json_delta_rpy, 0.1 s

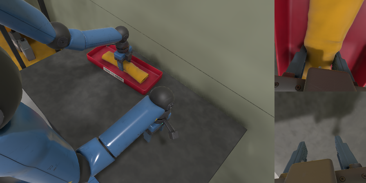R 435 -192 113, 0 0 -100, 100 10 0, 60. L 612 256 22, 11 3 -99, -96 -26 -11, 53. Base. Camera 140 -423 821, 40 47 -78, 79 -61 4

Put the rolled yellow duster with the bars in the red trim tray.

{"left": {"position": {"x": -0.5, "y": 0.6, "z": 14.5}}}
